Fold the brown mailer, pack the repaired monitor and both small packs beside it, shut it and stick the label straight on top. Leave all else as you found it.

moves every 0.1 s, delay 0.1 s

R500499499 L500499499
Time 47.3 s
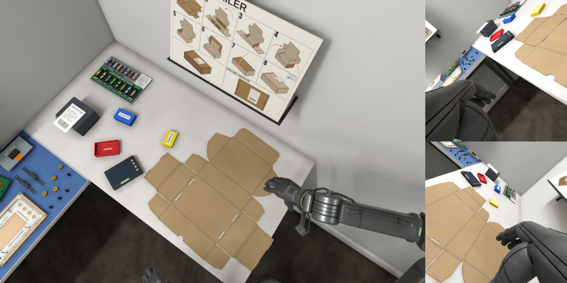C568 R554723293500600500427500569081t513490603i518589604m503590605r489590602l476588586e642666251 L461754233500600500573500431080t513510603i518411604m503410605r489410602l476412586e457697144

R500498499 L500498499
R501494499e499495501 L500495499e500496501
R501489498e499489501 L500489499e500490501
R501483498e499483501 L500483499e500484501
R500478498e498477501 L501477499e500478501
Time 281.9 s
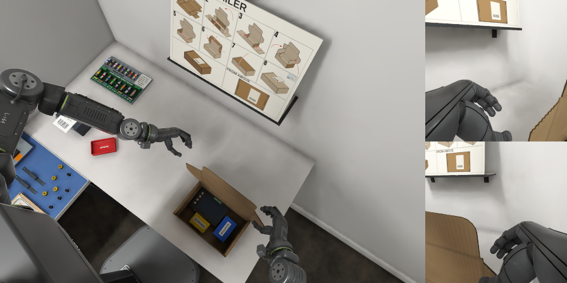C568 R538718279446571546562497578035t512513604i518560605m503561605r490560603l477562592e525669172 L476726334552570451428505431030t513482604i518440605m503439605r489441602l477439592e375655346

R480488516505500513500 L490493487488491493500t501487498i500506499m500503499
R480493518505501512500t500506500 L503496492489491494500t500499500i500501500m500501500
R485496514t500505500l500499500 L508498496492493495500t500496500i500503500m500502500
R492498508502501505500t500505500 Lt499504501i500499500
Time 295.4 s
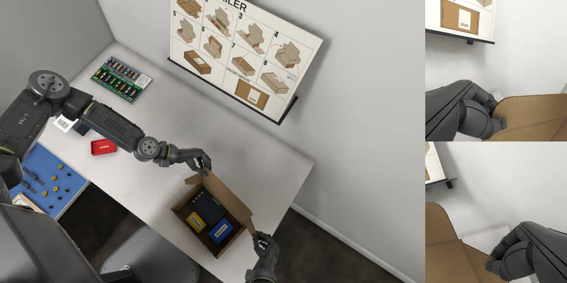C568 R536729265462557573589499546000t513534604i515545605m504544605r489543602l477541592e522664161 L497714312556557440426502432000t514465604i520455605m504456605r489457602l476458592e395656348

R479502494499528500500 Lt501473485i496516492m500506497
R475503496499531501500
R472503499499532501500
R472503503499531501500 L499499499
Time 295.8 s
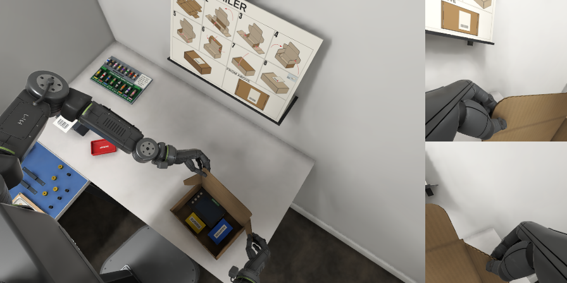C568 R531730264486557581598499518000t513535604i514545605m504544605r489542602l477541592e521667162 L497714311557557441426503432000t513465604i518455605m504455605r489457602l476458592e394656348

R473502506499530501500 Lt502473486r502506497
R474502509499528501500
R476502512500525501500
R479501512500521501500e470540523
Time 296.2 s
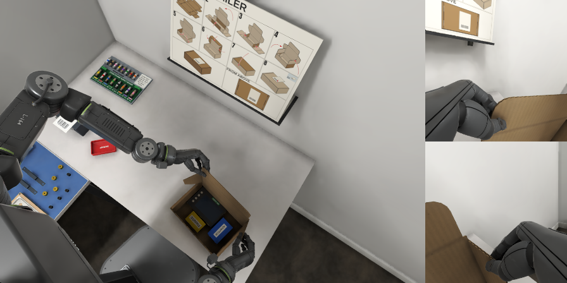C568 R524730265513557581599499485000t513535604i514545605m504544605r489540601l477541592e514680169 L496714311557557441426503432000t513465604i518455605m504455605r490456602l476458592e394656348

R485501509t501528485i502483492m500491496r501500500
Rt501527486r501499500
R495501503
Rt500526486i500483493
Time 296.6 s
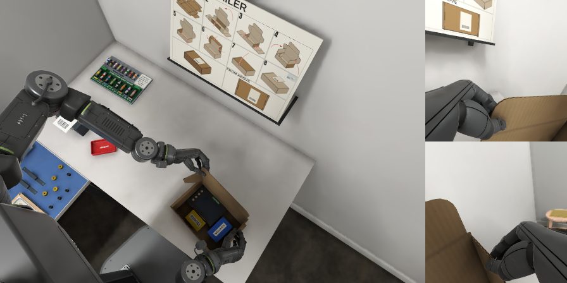C568 R521730268525558578595499470000t515535604i517547606m502545606r490540601l477541592e509686172 L496714312557557441426503432000t513465604i518456605m504455605r490456602l476458592e394656348

hold
Rt499524488i499485494m502492496
R495499503501492501500t498511495i499493497m501497498e499498494
R491498504501483501500t499500500i499500500m500501500r500501500e501492486
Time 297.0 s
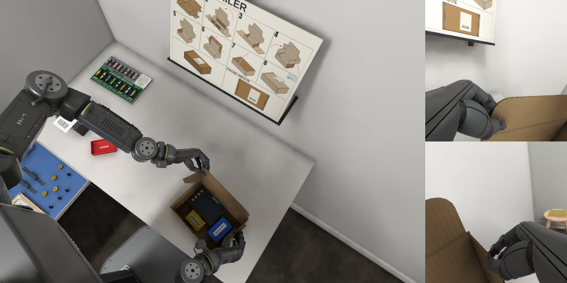C568 R521730267525558577595499470000t516535604i518548606m502545606r491539601l477541592e509686172 L496714312557557441426503432000t513465604i518455605m504455605r490456602l476458592e394656348

R489498506501477500500t499499500l500501500
R489499507501474500500
R491499508501473500500t498501499i500496498m500500499r500502500l500502500
R493500508501471501500i500493498
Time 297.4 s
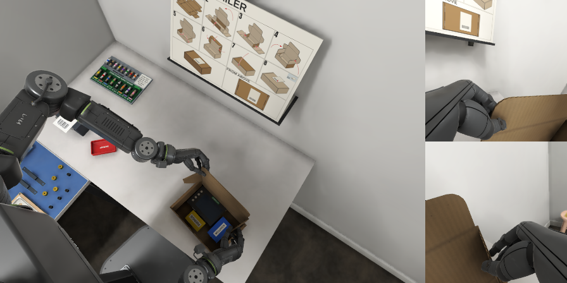C568 R517730269507558581600499491010t518530605i517558608m502546606r491540601l477542592e511682167 L496714312557557441426503432000t513465604i518455605m504455605r490456602l476458592e394656348

R496500506500470501500t496498499i500494497m500507500r500507500l500508500
R499499503500471500500t496491499i500501497m500511500r500516501l500517500
R500499499500477500500t497487500i500510498m501513500r500514501
Ri501511498l500510500
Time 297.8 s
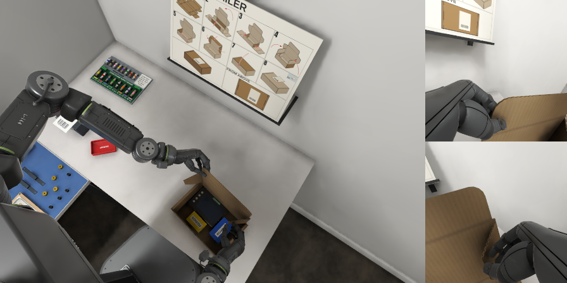C568 R516730271481558579597500523016t514526604i517555605m502554605r490551601l477553592e517674165 L497714311557557441426503432000t513465604i518455605m504456605r490457602l476458592e394656348

Ri501509499r499507501l500507499
R499499499i501506500
Rt500499500r499504500
Ri500501501l500501500 Lt503473486m499505498
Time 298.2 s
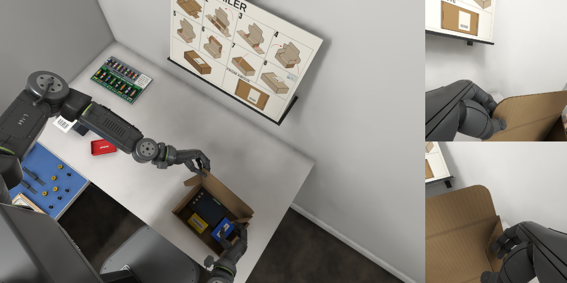C568 R515730271475558578595500531031t513519604i518565603m503561605r490560602l477563592e518673164 L497714311557557441426503432000t513465604i518455605m504456605r490457602l476458592e394656348

Ri500500501
Ri500499501
R503499498500495499500i501499501
R509499495498489498500i501498501 Lt502475487i498515493m501504498
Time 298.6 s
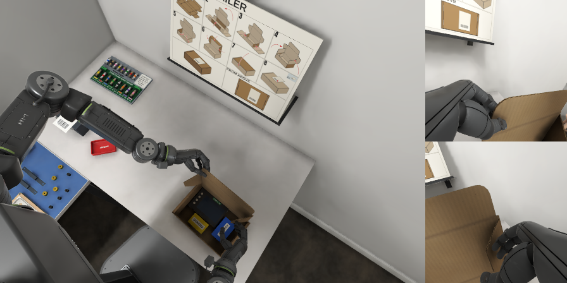C568 R515730271475558578595500531032t513518604i518565605m503561605r489561602l477563592e518672164 L497714311557557441426503432000t513465604i518455605m503456605r490458602l476458592e394656348

R515499493497483497500 L498499499499496500500t501488495i499507497m500502499r500502499
R518499492497480497500i500498501 L497499498498490501500t500501500i499500500m500499500r500499500
R521499489496478496500 L497499498498489502500i499499500l500499500
R524499487495477494500 Lt500501500i500498500m500498500r500498500l500497500
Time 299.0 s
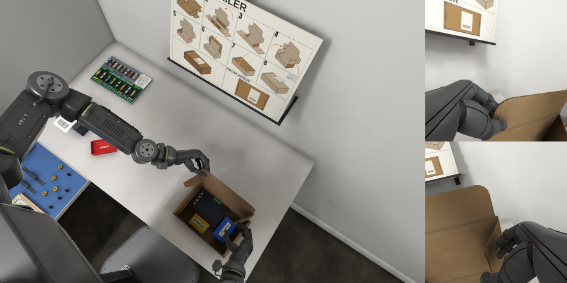C568 R520730269463561570588498548030t513518604i518562606m503561605r489561602l477563592e522666162 L497714311560557443430501428000t513467605i518454605m503455605r490457602l476458592e394657348

R527499488495477493500 Lt500501500i500497500m500498500r500498500
R529499490495478492500t500499500i500502500m500501500r500501500l500501500 Lt500500499i500499500m500499500r500499500
R527498492494479490500t500496500i500505500m500504500r500504500l500504500 L493499506503500501500t500506500i500494500m500494500r500494499l500494500
R523498492493481487500i500504499 L485499514506502503500t500511500i500489500m500489500r500488500l500484500
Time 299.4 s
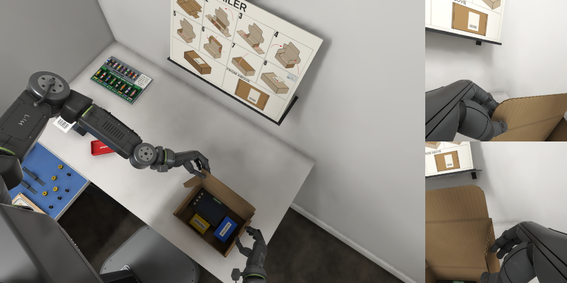C568 R528730265452567556573495569031t513518604i518563606m503561605r489561602l477563592e524662162 L496714311561557446434500425003t513469604i518452605m503453605r490454602l476455592e395656348

R520497493492483485500i500501499 L478500521509504505500t500516500i499484500m500486500r500484500l500483500
R518497493491485484500 L475501525511505507500t500518500i499482500m500484500r500482501l500481500
R524498500493488487500t500494500i500504500m500505500r500506500l500504500 L475505525511505507500t500518500i499483500m500483501r500482500l500483500
R532498510t500499500i500501500m500501500r500501500l500501500 L477510525511505507500m500486500r500486500l501488500
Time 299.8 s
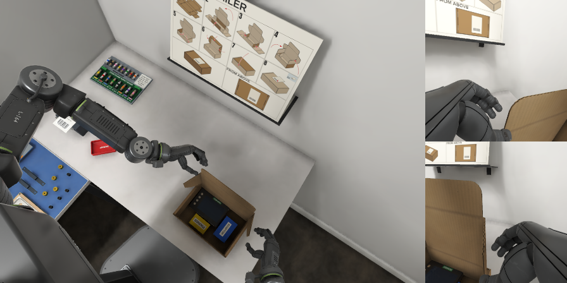C568 R535730262454579540557492582038t513514604i518565605m503565605r489565602l477567592e528657165 L490715318556566450431504428038t513486604i518434606m503437605r490436603l476435592e390650350

R529499523498497496500t500494500i500506500m500506500r500506500l500506500 L481518521511505507500
R520498534t500492500i500507500m500508500r500507500l500506500 L487525516512505507500l501497499
R509499531 L493531509512505507500
L498533504512505507500l500498499
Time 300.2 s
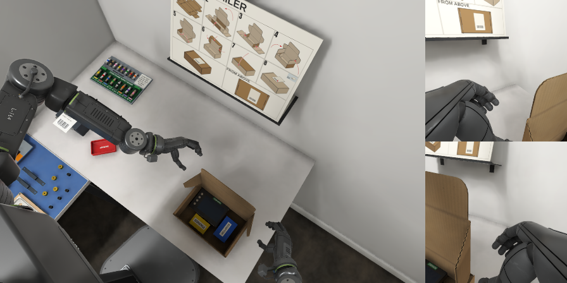C568 R544730269456582536553491584052t513507604i518572605m503572605r489572602l477574592e531660173 L484721325548576456426507433057t513496604i517426606m503425605r490425602l477425592e389648350

R500499508l500501500 L500527500509504506500
hold
hold
Rl500501500
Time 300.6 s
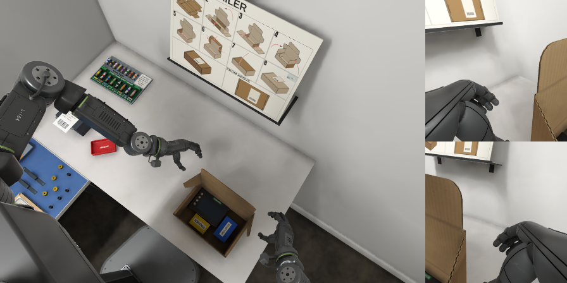C568 R545730273457583536553491584058t513504604i518574605m503575605r489575602l477576592e531660175 L484729325542582461423509437058t513496604i517426606m503425605r490425602l477426592e394650350

hold
L499500500
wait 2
R498499499
hold
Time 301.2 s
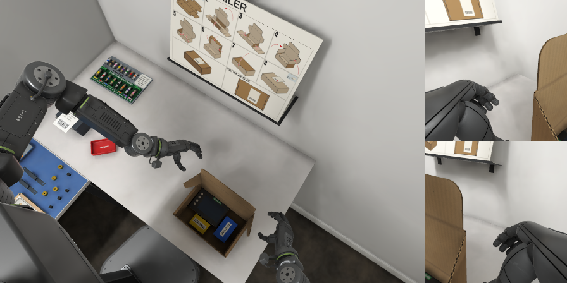C568 R544730273457583536553491584058t513504604i518574605m503575605r489575602l477576591e531660175 L484730325541582461423509437058t513496604i517426606m503425605r490425602l477427592e394650350

hold
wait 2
Le497504499
Le493509497
hold
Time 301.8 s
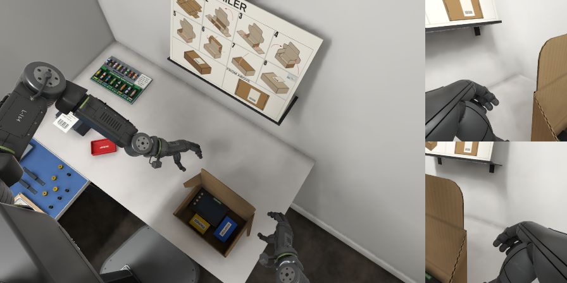C568 R544730273457583536553491584058t513504604i518574605m503575605r489575602l477576591e531660175 L484730325541582461423509437058t513496604i517426606m503425605r490425602l477427592e393651350

hold
hold
hold
hold
